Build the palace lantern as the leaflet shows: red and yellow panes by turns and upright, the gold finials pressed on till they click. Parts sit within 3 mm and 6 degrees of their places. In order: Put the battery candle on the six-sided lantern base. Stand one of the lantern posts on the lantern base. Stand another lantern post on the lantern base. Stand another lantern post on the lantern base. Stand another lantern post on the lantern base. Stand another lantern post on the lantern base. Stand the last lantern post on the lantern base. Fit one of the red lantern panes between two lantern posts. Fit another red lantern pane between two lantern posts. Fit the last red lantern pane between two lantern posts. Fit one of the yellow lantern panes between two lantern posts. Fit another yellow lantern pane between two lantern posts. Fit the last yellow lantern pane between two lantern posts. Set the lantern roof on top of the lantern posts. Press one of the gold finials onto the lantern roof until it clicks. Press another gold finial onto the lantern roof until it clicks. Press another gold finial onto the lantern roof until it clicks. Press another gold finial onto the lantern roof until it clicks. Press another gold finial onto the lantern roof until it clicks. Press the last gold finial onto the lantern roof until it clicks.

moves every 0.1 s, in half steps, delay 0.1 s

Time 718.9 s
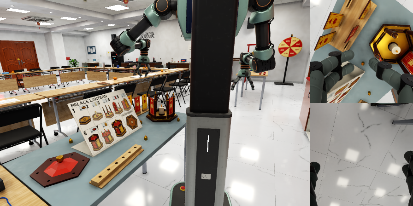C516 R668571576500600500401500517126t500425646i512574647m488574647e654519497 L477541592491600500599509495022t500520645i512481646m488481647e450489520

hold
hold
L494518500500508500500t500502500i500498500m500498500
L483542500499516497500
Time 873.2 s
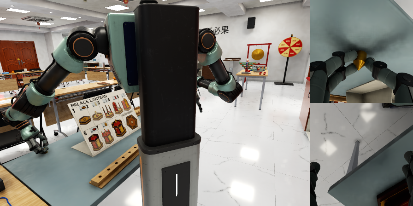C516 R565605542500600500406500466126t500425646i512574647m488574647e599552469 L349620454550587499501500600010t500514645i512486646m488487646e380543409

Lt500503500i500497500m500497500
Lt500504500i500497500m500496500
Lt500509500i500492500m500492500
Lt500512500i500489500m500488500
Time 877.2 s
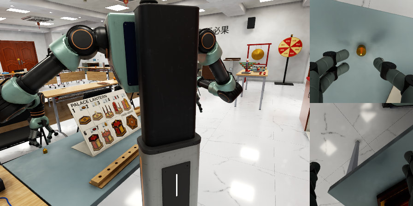C516 R565605542500600500406500466126t500425646i512574647m488574647e598552469 L350610454499600498541503591038t500528646i512473647m488473647e379536382

L500550500t500495500i500505500
L500538500t500497499i500502499m500502499
L500520500t500491497i500507498m500507498
Lt500496499i500503499m500503499
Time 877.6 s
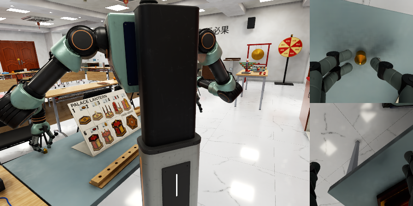C516 R565605542500600500406500466126t500425646i512574647m488574647e598552469 L350619454499600497542503591027t500522646i512478647m488479647e384544385

L501498498t500491497i500507498m500507498
Lt500504502i500499501m500498501
Lt500500502i500501501m500501501
L501500498t500500502i500502501m500502501
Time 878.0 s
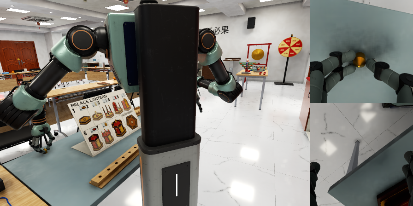C516 R565605542500600500406500466126t500425646i512574647m488574647e598552469 L350620454499600498542503591015t500516643i512483645m488484645e384544385

Lt500496501i500503501
L501500498t500496500i500504500m500504500
L500496500t500496498i500502499m500502499
L500486500t500487494i500510496m500510496
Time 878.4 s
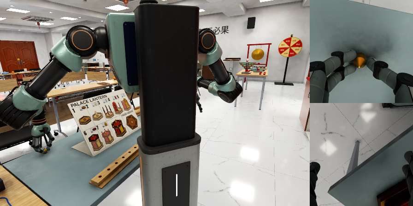C516 R565605542500600500406500466126t500425646i512574647m488574647e598552469 L350620454499600498542503591014t500515646i512484647m488485646e384544385

L502472507t500478489i500516493m500516493
L504458527500506500500t500477488i500518492m500518492
L507450554501512498500t500478488i500518492m500519492
L510444579501516498500i500519492
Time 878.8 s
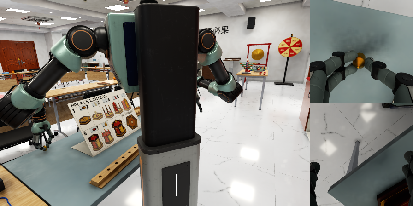C516 R565604541500600500406500466126t500425646i512574647m488574647e598552469 L350615456499600498543503590008t500512644i512486646m488487646e383543386

L511442592501520498500
L514442598503520499500
L517440599503520497500
L521440596503520497500
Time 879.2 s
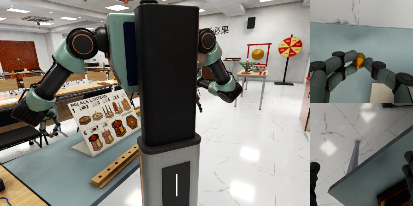C516 R565605542500600500406500466126t500425646i512574647m488574647e598552469 L352604474500600499555501584008t500512644i512486646m488487646e386549403

L519442593503520497500
L522440597503520497500
L527444596503520497500
L537454598503522499500
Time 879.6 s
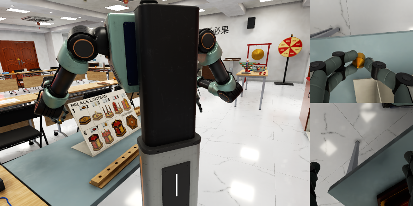C516 R565605542500600500406500466126t500425646i512574647m488574647e599552469 L356593494502600500566498575008t500512644i512486646m488487646e390550425

L545468595502522501500
L558476593499522502500
L564480594499524504500
L568482589498524506500
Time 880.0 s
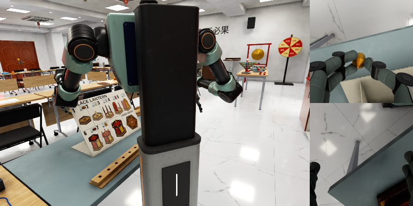C516 R565605542500600500406500466126t500425646i512574647m488574647e599552469 L364585515503600501577497564008t500512644i512486646m488487646e399546446

L572482590500524504500
L574482585500524504500
L570482579500524504500
L558482561500520504500
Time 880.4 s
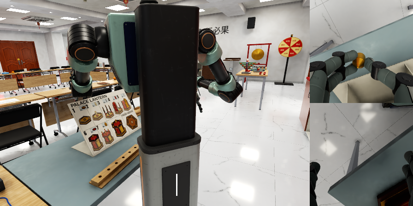C516 R566605542500600500406500466126t500425646i512574647m488574647e599552469 L379582534500600499587500550008t500512644i512486646m488487646e410538462

L540486539500514504500
L519492518501508503500
hold
L499498497
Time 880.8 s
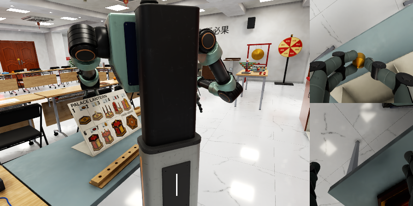C516 R566605542500600500406500466126t500425646i512574647m488574647e599552469 L388579544497600499592503540008t500512644i512486646m488487646e416532470

L500500496t500479490m500520491
hold
R501492498e497496501 L501492496e497488501
R501480498e497482501 L499478497e497476503
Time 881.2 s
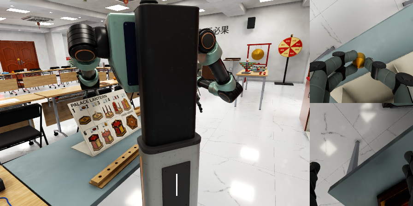C516 R566605542500600500406500466126t500425646i512574647m488574647e599552469 L388580544497600499592503540008t500512644i512487646m488487646e417532470

R499464497e496468500 L499464497t500480489i500517492m500518491e497462503
R500452496e497460503 L500452496t500480490i500517493m500517492e497452503
R500442496e500452504 L500442496t500481490i500516493e499448504
R501444498e500454504 L500444496e499448504
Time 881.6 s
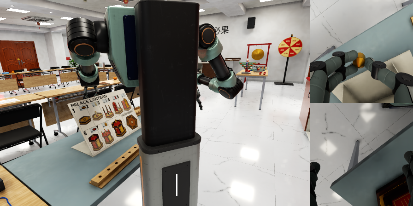C516 R566598542500600500406500466126t500425646i512574647m488574647e599546469 L388573544497600499592503540008t500512645i512487646m488487646e416526470

R501446498e499456504 L499448497t500481491e499448504
R499454497e497458503 L499454497e499452504
R499458497e495460502 L499458497e499452502
R499456497e495460502 L500456496e499452502
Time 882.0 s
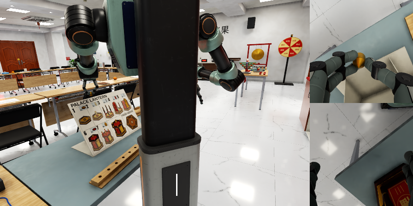C516 R566588542500600500406500466126t500425646i512574647m488574647e600536470 L388562544497600499592503540008t500512645i512487646m488487646e416516470

R499454497e495458502 L500456496e499452502
R499452497e495458502 L501454498t500482491i500515494m500516493e499450504
R499454497e495460502 L501454498e499450504
R501454498e495458502 L501454498e499452504
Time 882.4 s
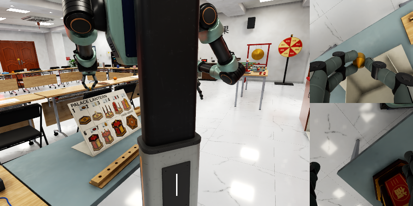C516 R566579542500600500406500466126t500425646i512574647m488574647e600527469 L388554544497600499592503540008t500512645i512487646m488487646e416507470

R501456498e495460502 L500456496e497454501
R499460497e494462500 L500460496e497454501
R499470497e490468498 L500470496e497458501
L500486496
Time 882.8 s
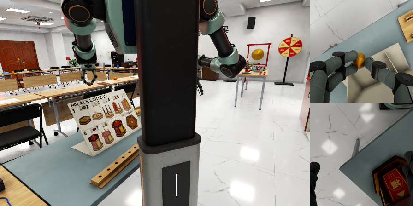C516 R566570542500600500406500466126t500425646i512574647m488574647e599518469 L388545544497600499592503540008t500512645i512486646m488487646e416498470

hold
hold
hold
hold
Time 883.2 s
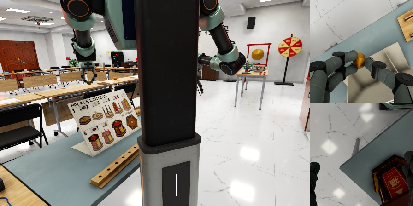C516 R566569542500600500406500466126t500425646i512574647m488574647e599516469 L388544544497600499592503540008t500512645i512486646m488487646e417496470

hold
R500496496 B499495498
B496485495
B493473491
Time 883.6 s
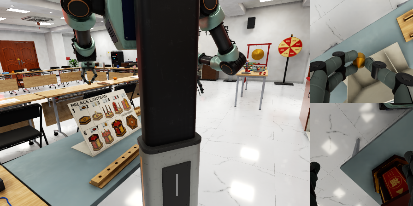C516 R566568541500600500406500466126t500425646i512574647m488574647e599516469 L389544544497600499592503539008t500512645i512486646m488487646e417496470

L510494497500500500500 B490461488
Lt500483492 B488452485
B486443482
B484438479
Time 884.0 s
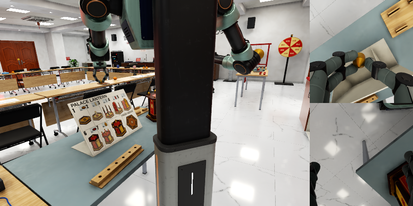C516 R588569541500600500405500470126t500425646i512574647m488574647e616515467 L411544550498600499593502536008t500512645i512486646m488487646e434496474

L499498497 B483434478
B482432477
B483434478
B484437479
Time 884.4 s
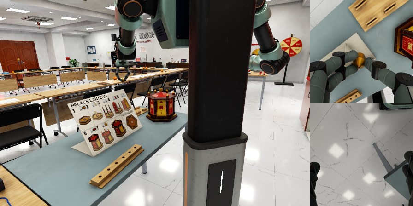C516 R625569537500600500403500476126t500425646i512574647m488574647e647516462 L448544558498600499595502530008t500512645i512486646m488487646e465496480

B485442481
B487448482
B489458486
B492468489
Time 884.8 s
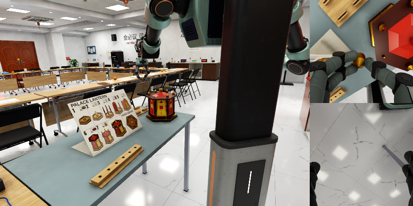C516 R656569533499600500402499481126t500425646i512574647m488574647e674516456 L481543563497600499597503525008t500512645i512486646m488487646e494496485

B494478493
B498490496
hold
hold
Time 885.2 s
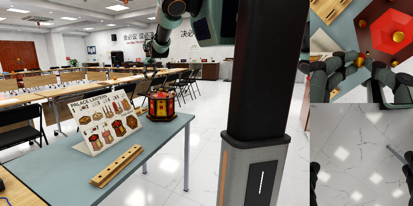C516 R666569531499600500402499483126t500425646i512574647m488574647e685516453 L492543564497600500597503523008t500512645i512487646m488487646e506496486

hold
hold
hold
hold
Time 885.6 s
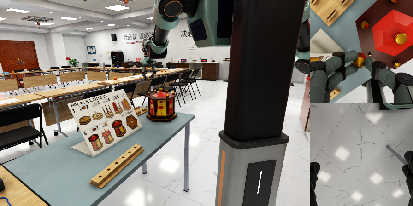C516 R665569531500600500402500483126t500425646i512574647m488574647e685516454 L490544564498600500597502523008t500512645i512486646m488487646e506496486

hold
hold
R496496499
hold
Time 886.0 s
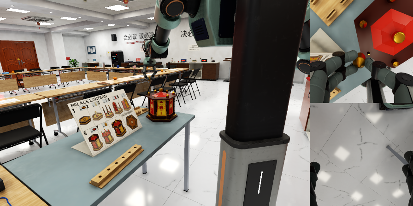C516 R666569531500600500402500483126t500425646i512574647m488574647e686516453 L491543564497600499597503523008t500512645i512486646m488487646e506496486

L502504494500502500500
L509518488500508500500
L517538479500516500500
L522558470498526499500
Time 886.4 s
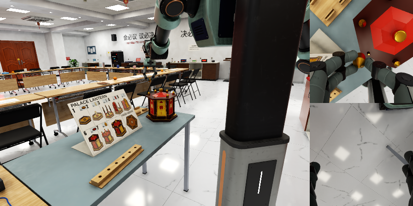C516 R665569531500600500402500483126t500425646i512574647m488574647e686516454 L492546563497600499598503519008t500512645i512486646m488487646e506497485

L526570467498530499500
L526572465498530499500
R499498497 L523560468500526500500
L518546475500520500500
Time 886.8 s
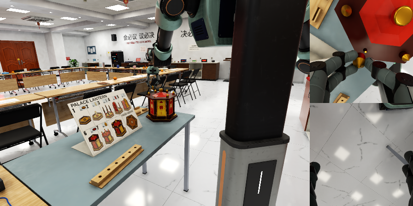C516 R665569531500600500402500483126t500425646i512574647m488574647e686516454 L497560557498600498600502499008t500512645i512487646m488487646e510506479

L511526483500512500500
L504512491500506500500
hold
hold
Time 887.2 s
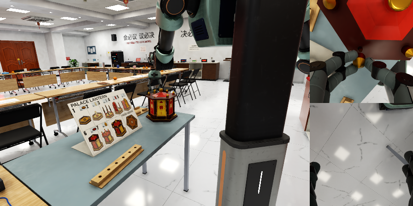C516 R666569531500600500402500483126t500425646i512574647m488574647e685516454 L499566554497600499600503491008t500512645i512487646m488487646e512510476

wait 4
L497496497
hold
hold
hold
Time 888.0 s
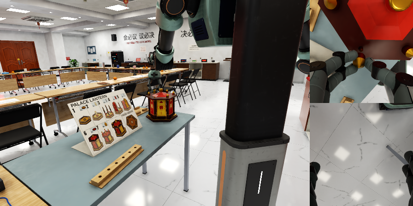C516 R665569531500600500402500483126t500425646i512574647m488574647e685516454 L499565554497600499600503491008t500512645i512487646m488487646e512510476

L501502503
L502508505
L502518505
L500526500
L499526497
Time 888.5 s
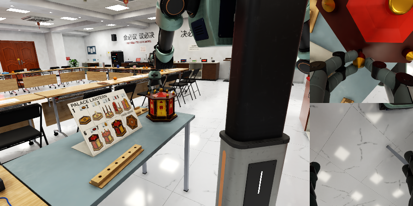C516 R665569531500600500402500483126t500425646i512574647m488574647e685516454 L499567555497600499600503491008t500512645i512487646m488487646e512509477

L498518495
L498512495
L499510497
hold
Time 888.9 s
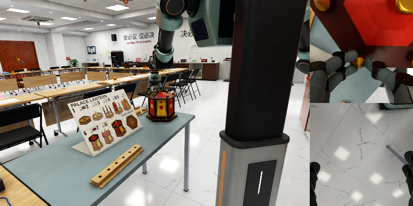C516 R665569531500600500402500483126t500425646i512574647m488574647e686516454 L499572555497600499600503491008t500512645i512486646m488487646e512509477

L499500497
hold
hold
L500506496t500474485i500523489m500524488
L500516496t500465476i500530483m500531481
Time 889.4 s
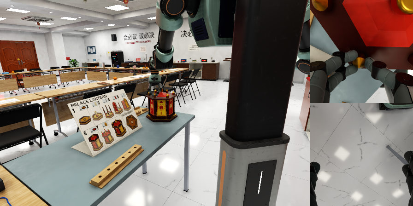C516 R665569531500600500402500483126t500425646i512574647m488574647e686516454 L499573555497600499600503491008t500512645i512487646m488487646e512509477

L500524496498500499500t500464475i500530483m500532481
L498532493496500499500i500531483
L499542491494500498500
L500550489493500497500t500464474m500530484
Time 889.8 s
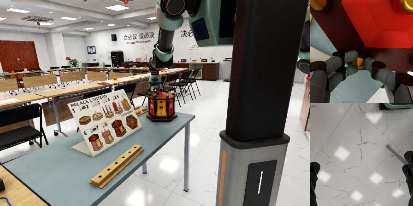C516 R666568530500600500402500483126t500425646i512574647m488574647e685516454 L500574556497600499600503491007t500511644i512487645m488488645e512507478

L499550487
hold
hold
hold
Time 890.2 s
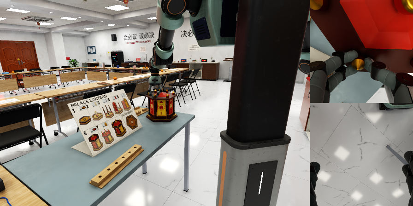C516 R666569530500600500402500483126t500425646i512574647m488574647e685516454 L500576556497600498600503491006t500510643i512486645m488488645e511505480

L501538487
L500522489497500497500
L497504490501500498500
L498492493
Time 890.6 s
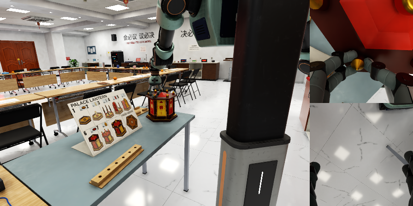C516 R666569530500600500402500483126t500425646i512574647m488574647e685516454 L500576556497600498600503492006t500510642i512486645m488488645e511506480

L500484496501502498500
L501482496
L500484494
hold
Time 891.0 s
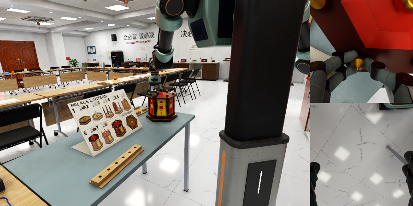C516 R665569531500600500402500483126t500425646i512574647m488574647e685516454 L499575556497600498600503491006t500510643i512486645m488489645e512509477

hold
hold
L497500497t500470481i500526488m500524488
L499504497t500488494i500511496m500510496
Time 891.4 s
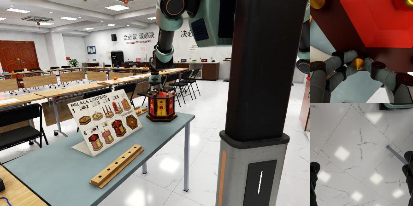C516 R666569531500600500402500483126t500425646i512574647m488574647e686516453 L500574555497600498600502491006t500510643i512486645m488489645e512509477

L500504496t500501500i500499500m500499500
Lt500502500i500498500m500498500
L499498497t500502500i500497500m500497500
Lt500503500i500497500m500497500
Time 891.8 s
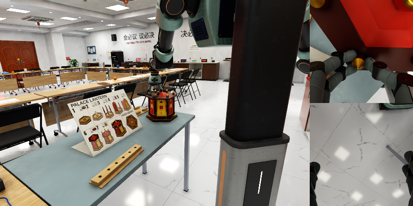C516 R665569531500600500402500483126t500425646i512574647m488574647e686516454 L500575555498600498600502491011t500513644i512484646m488487646e512509477

Lt500513501i500489500m500486500
L499494497t500523501i500478500m500475500
L500476496t500526501i500476500m500473500
L497458497i500484500m500482500
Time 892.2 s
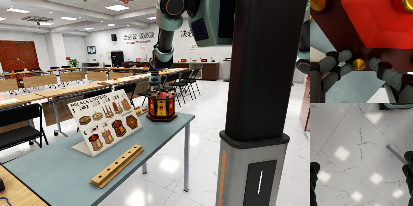C516 R665569531500600500402500483126t500425646i512574647m488574647e686516454 L499575555498600498600502491034t500525645i512473646m488475646e512508477

L490446498t500510500i500492500
L478440500501500498500
L458430503
L438418506501500498500
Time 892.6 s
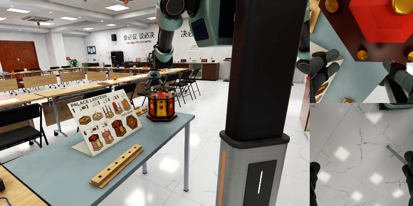C516 R666569531500600500402500483126t500425646i512574647m488574647e686516454 L498565555498600499600502491068t500543645i512458647m488457646e511509477

L428414504501500496500
L428420502
L440434500
L460456497503500499500
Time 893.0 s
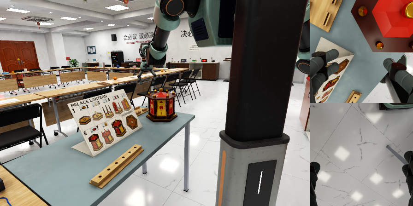C516 R665569531500600500402500483126t500425646i512574647m488574647e685516454 L484548557500600500600500491069t500543645i512457647m488457646e501503480

L480476496
hold
L499498497
hold
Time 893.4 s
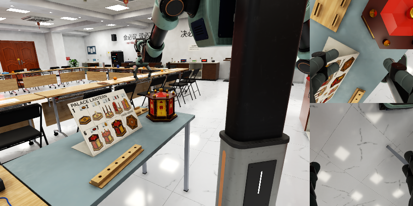C516 R665569531500600500402500483126t500425646i512574647m488574647e686516454 L479542557500600501600500491069t500543645i512457647m488457646e498501481

hold
hold
hold
hold
